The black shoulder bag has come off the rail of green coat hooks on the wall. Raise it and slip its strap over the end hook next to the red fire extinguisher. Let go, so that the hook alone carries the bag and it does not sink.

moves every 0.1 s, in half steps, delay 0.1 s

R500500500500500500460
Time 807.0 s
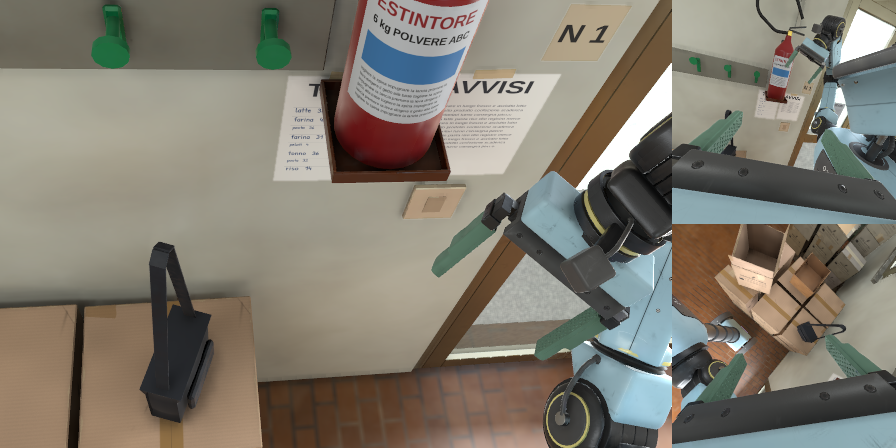C558 R549639312459590486418470549110e615636359 L529646222511507599599500489110e534712141

R492504503496498502460
R478510507490496505460
R459516506482492508460
R445520504476486511460
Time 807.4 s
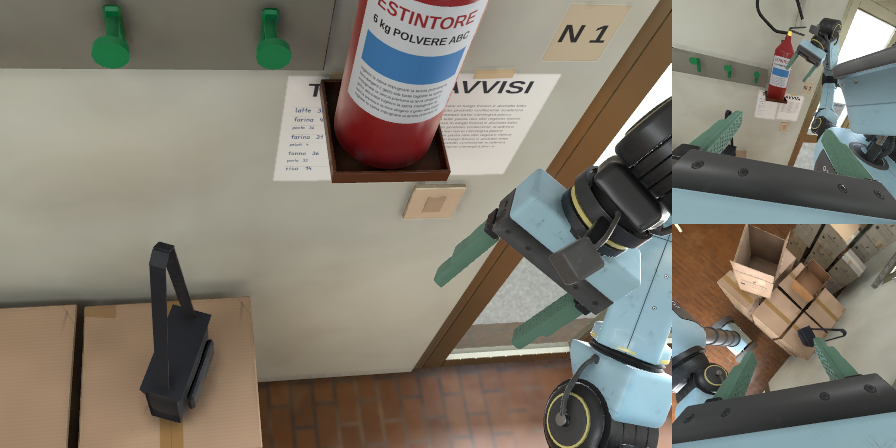C558 R546640312457588481418470548073e614638361 L529646222511507599599500489110e534712141

R439522498472482512463
R440522491472480512500
R446520485474478514500
R448518482474478514500
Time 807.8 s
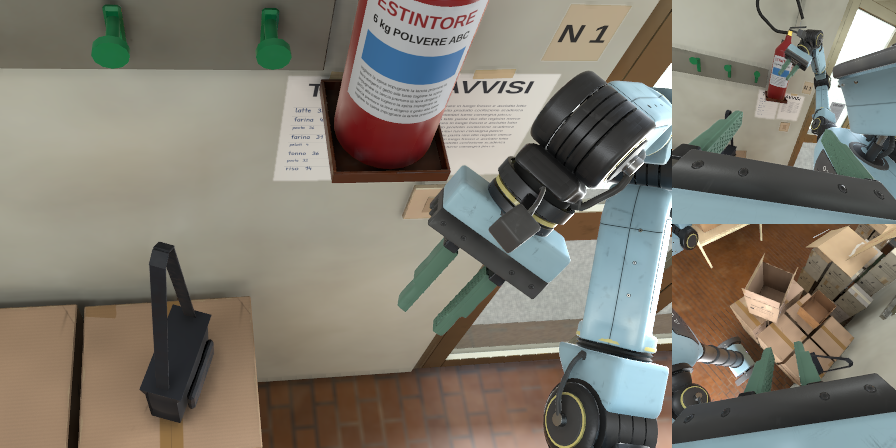C558 R533645312454578458414472543029e607647369 L529646223511507599599500489110e534712141

R451520482474478514500
R451522482474478514500
R451524482472480515500
R451526482471482514500
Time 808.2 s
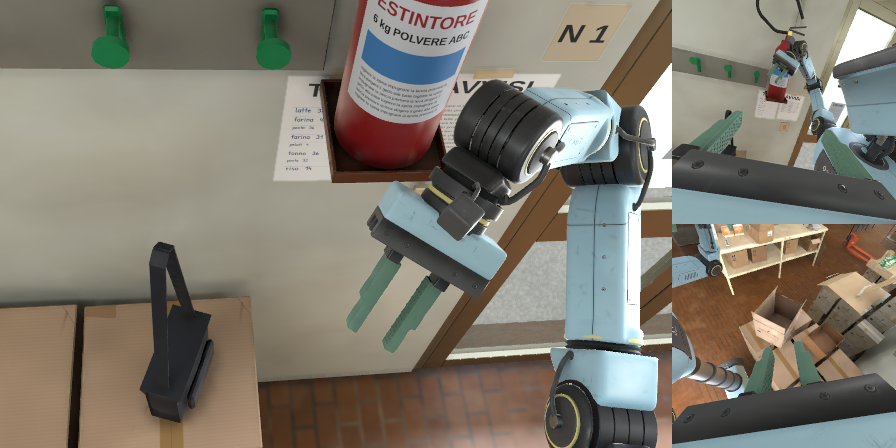C558 R522649308455563436411470534029e599657375 L529646222511507599599500489110e534712141

R451534485471484514500
R449540488469488515500
R446552494468492514500
R443564499468496514500
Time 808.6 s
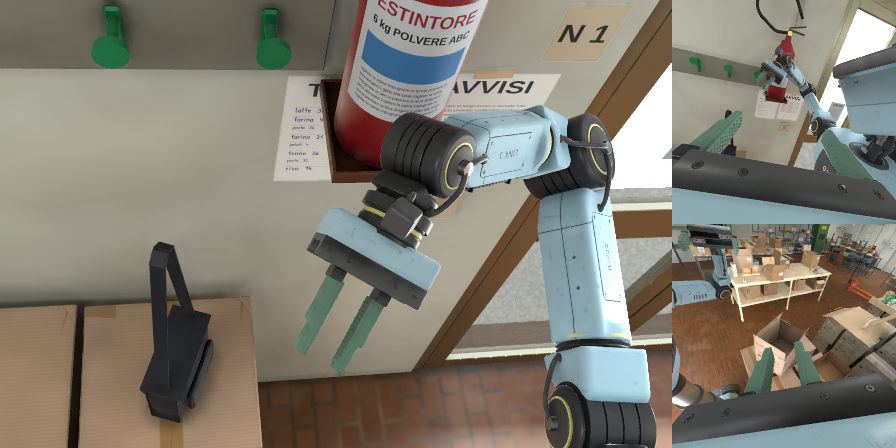C558 R511657304457542420411468531029e593669380 L529646222511507599599500489110e534712141

R443578502468502514500
R447586508471510511500
R452590513475514507500
R457594517476518505500
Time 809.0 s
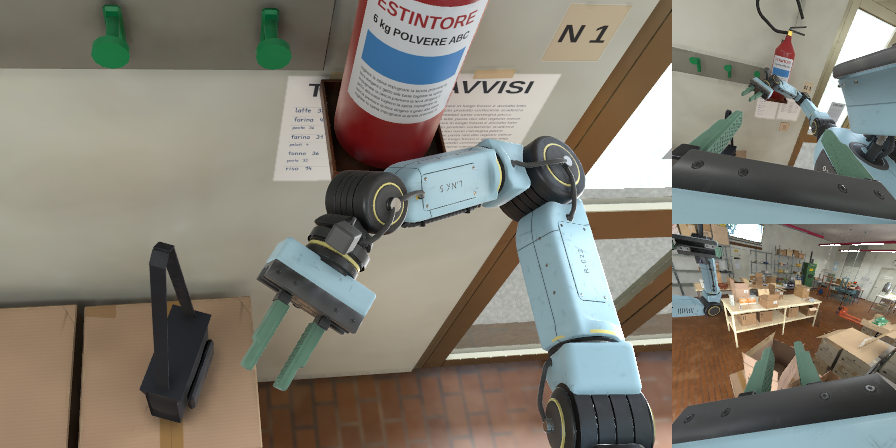C558 R500675305452519415415468541029e591686382 L529646222511508599599500489110e534712141

R460596520479522502500
R461598524483526501500e517574494
R464598530484528499500e524568492
R469600531484530499500e525568488
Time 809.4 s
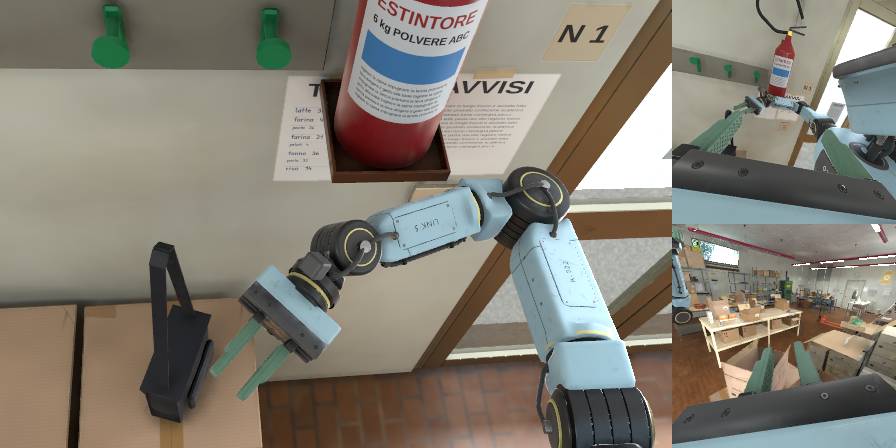C558 R491696310437505422424474560029e593703382 L529646222511508599599500489110e534712141

R469598534486532498500
R470596535487534496500
R472596537488534495500
R476594535490534493500
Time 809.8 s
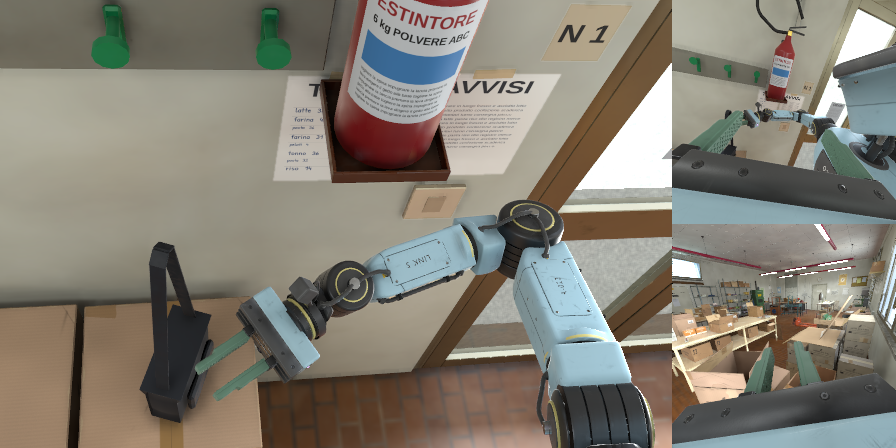C558 R485717318420499439441482578029e598718378 L529646222511507599599500489110e534712141

R477590536490536493500
R480588536490536493500
R482588535490534491500
R483586536491534489500
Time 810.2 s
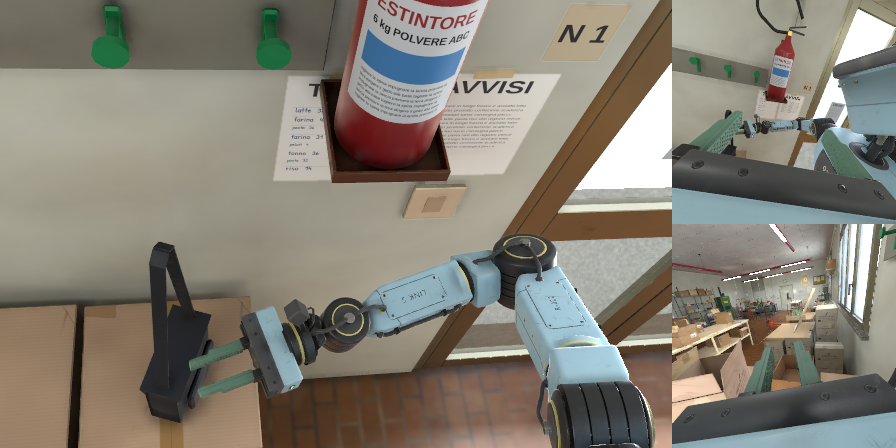C558 R481737325407499462462491592029e601732372 L529646222511507599599500489110e534712141

R486584536492534488500
R489584536491534486500
R492582536491532486500
R493578537491532483500
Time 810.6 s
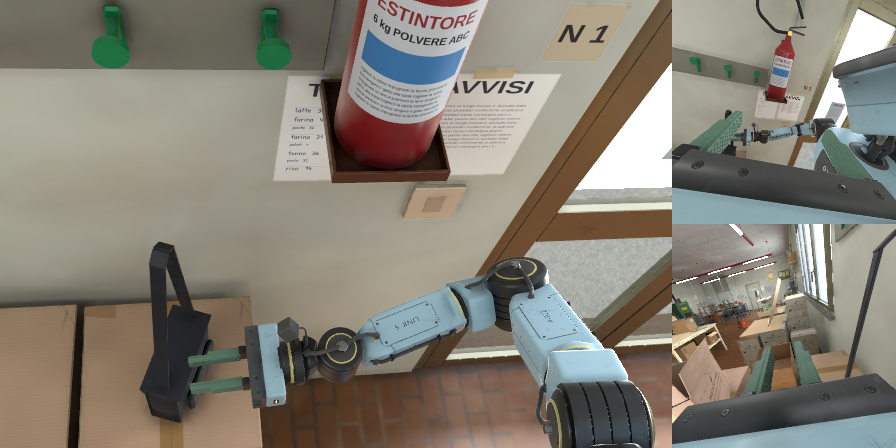C558 R478755333401506487487500599029e602740366 L529646222511507599599500489110e534712141

R494576538489530482500
R496572540489530479500e488516486
R499566543488528478500e486506495
R500558544486524476500e480492506
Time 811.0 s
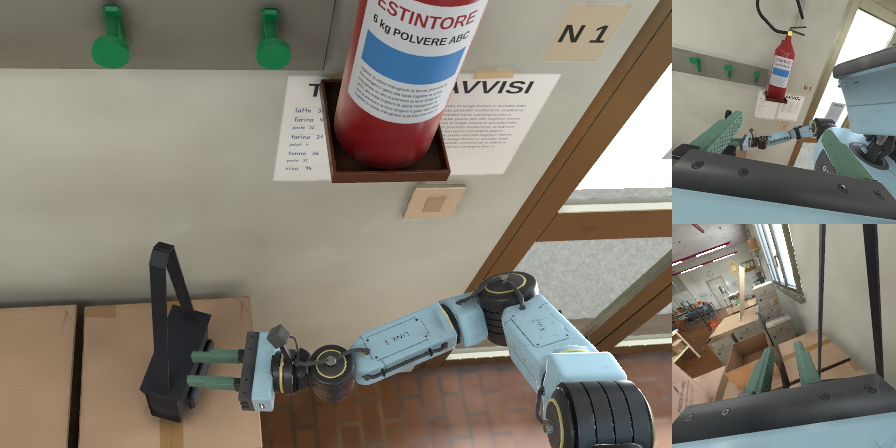C558 R477771342402520508510508599029e600745362 L529646222511507599599500489110e534712141

R502546542488518478500
R501530537488514481500
R502518524491510486500
R502506510
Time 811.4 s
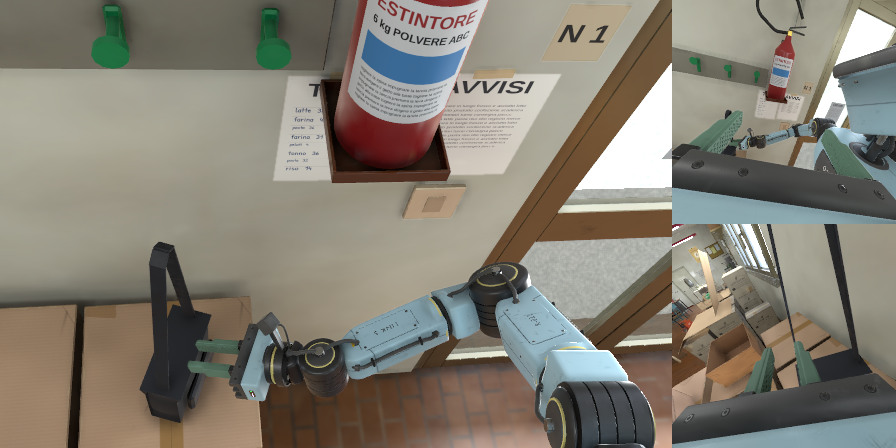C558 R477780350408535518524515596029e596742365 L529646222511507599599500489110e534712141

hold
hold
R497502500
R488506508
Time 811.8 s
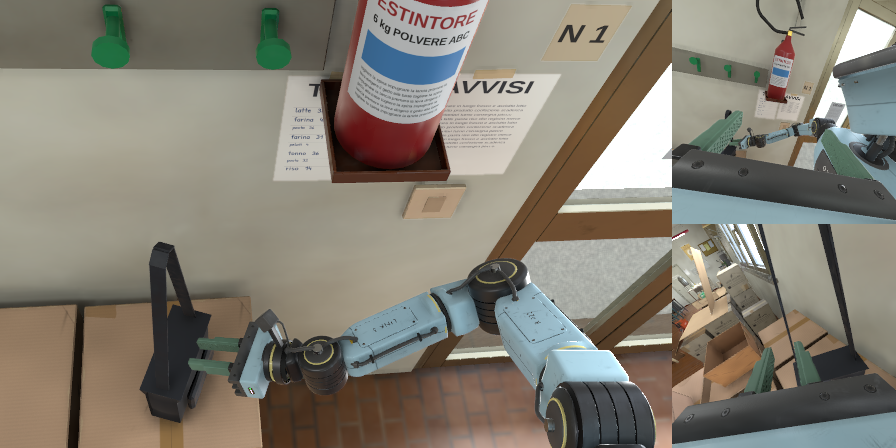C558 R477780351409537519525515596029e595741366 L529646222511507599599500489110e534712141

R474514517
R456520522
R443526521
R440526518
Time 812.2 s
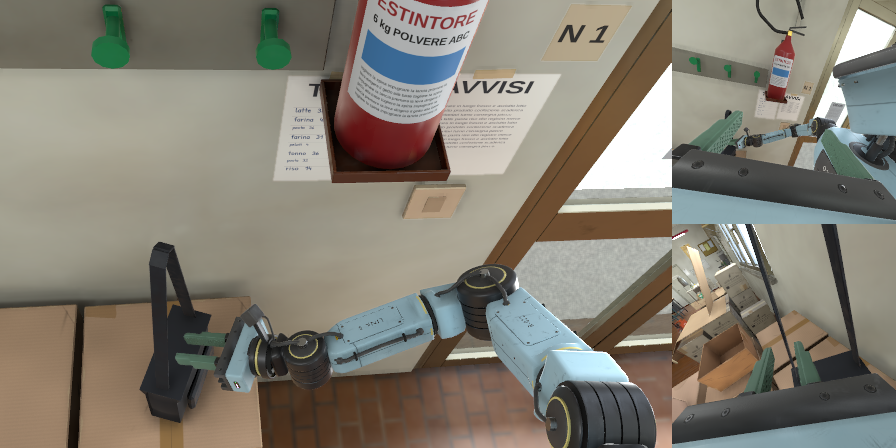C558 R470784355409537519525515596029e591743364 L529646222511507599599500489110e534712141

R444522514500500500495
R456516509
R470512505500500500495
hold
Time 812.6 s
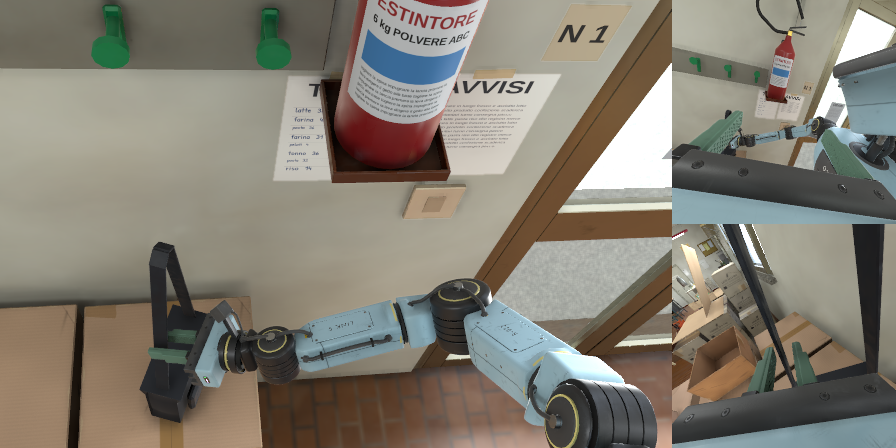C558 R459788357409537518525515596019e580746359 L529646222511507599599500489110e534712141

R497502500
hold
R500500500500500500495
hold
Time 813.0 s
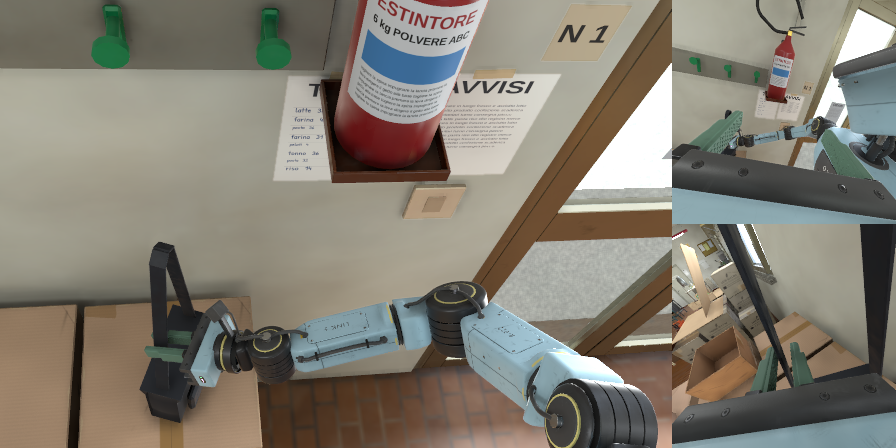C558 R458789357409537518525515596014e579746358 L529646222511507599599500489110e534712141

R500500500500500500496
hold
R501500501500500500497
hold
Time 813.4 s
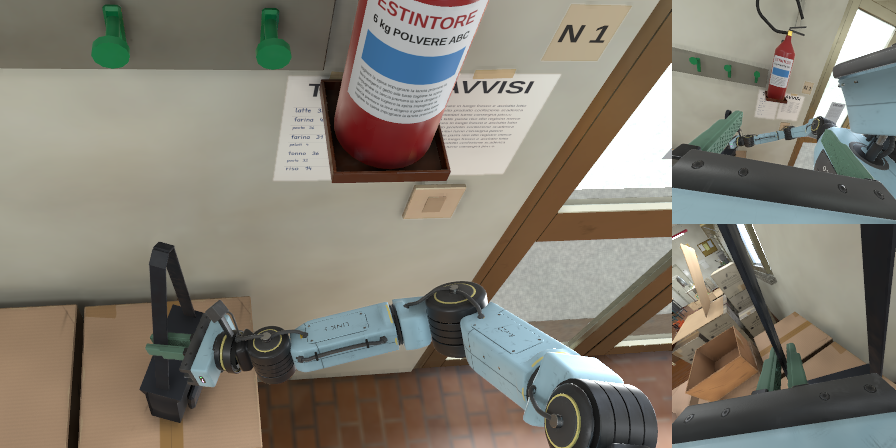C558 R458789357409537518525515596004e579746358 L529646222511507599599500489110e534712141

R501500501500500500497
R500500500
hold
R499498499500500500505
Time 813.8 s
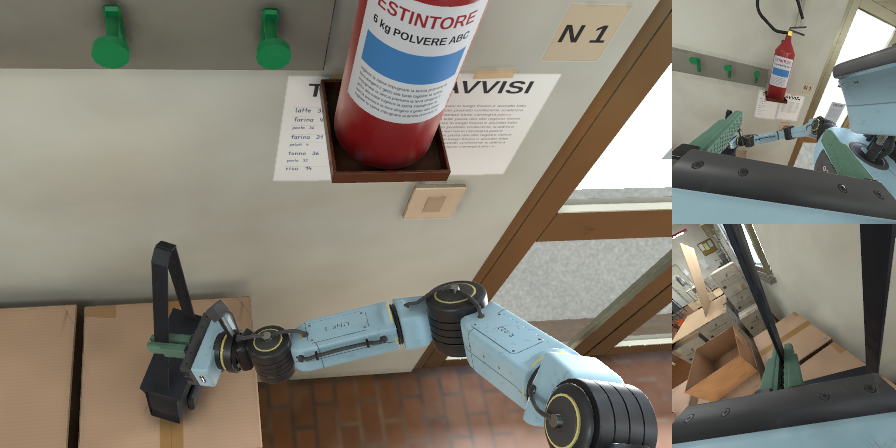C558 R458789358409537518525515596004e579746358 L529646223511507599599500489110e534712141

hold
R500498500
hold
hold
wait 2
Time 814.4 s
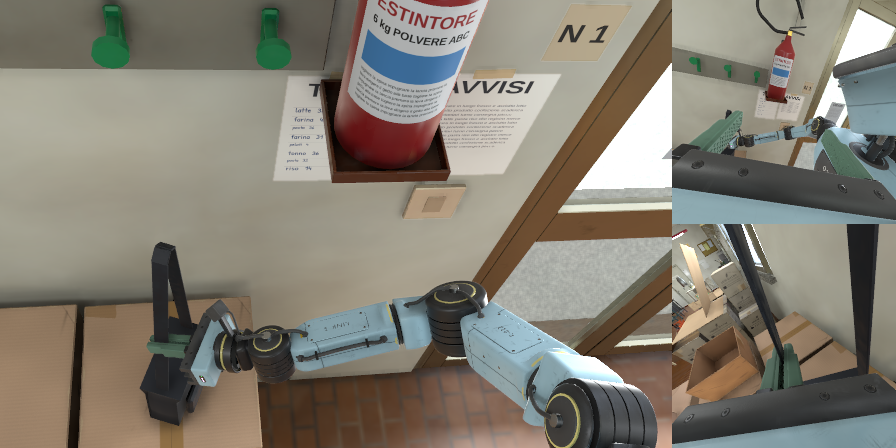C558 R458789357409537518525515596003e579746358 L529646223511507599599500489110e534712141

hold
R500496500
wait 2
R501484499
R501468499
R503446503500504500500
R506428505501508501500
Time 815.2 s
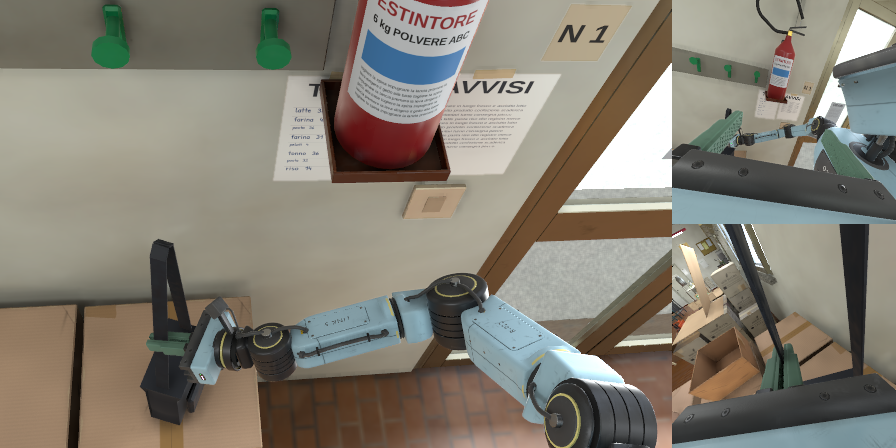C558 R459785357409538519526516595003e579744360 L529646223511507599599500489110e534712141

R509412508504516501500e504474522
R512402514504526501500
R515402516501534501500
R518406519500536503500
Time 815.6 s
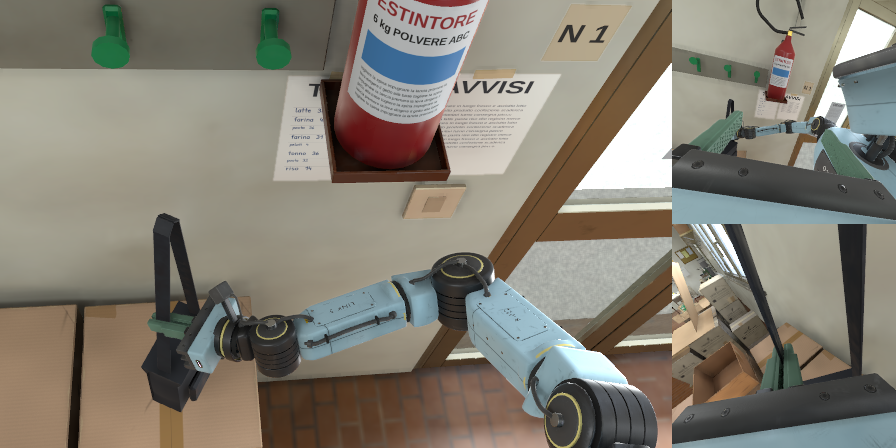C558 R461766360414538533541514590003e579738365 L529646223511507599599500489110e534712141

R519412520500536503500
R519416520503538503500
R519422520504538501500
R521422522501538501500
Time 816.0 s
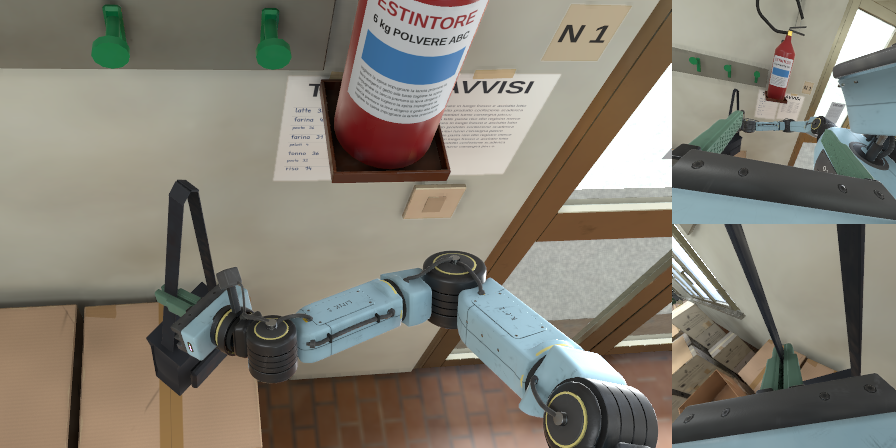C558 R465748364426538555564514576003e574736365 L529646223511507599599500489110e534712141

R524422522501538501500
R524424522501538501500
R525422523503538500500
R529420524503538500500e451488479
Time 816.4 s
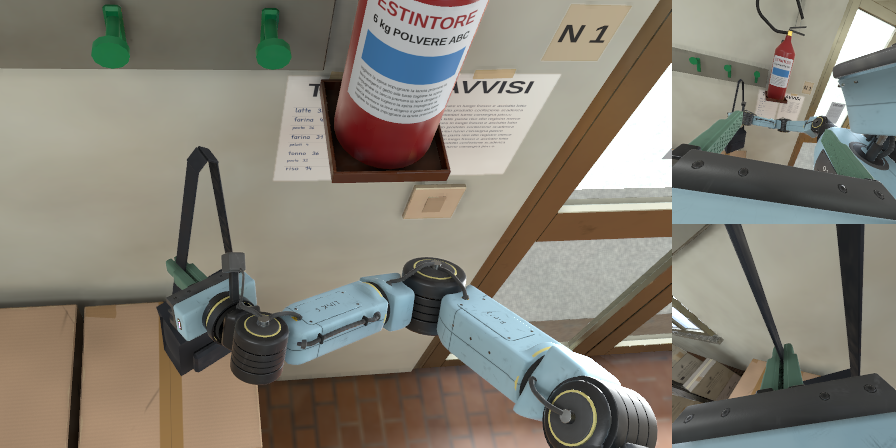C558 R470732369445539574583513555003e565735361 L529646223511507599599500489110e534712141

R531416526503536500500
R534412528501536501500
R534402531503534503500e456464486
R537398534504530501500e450492460
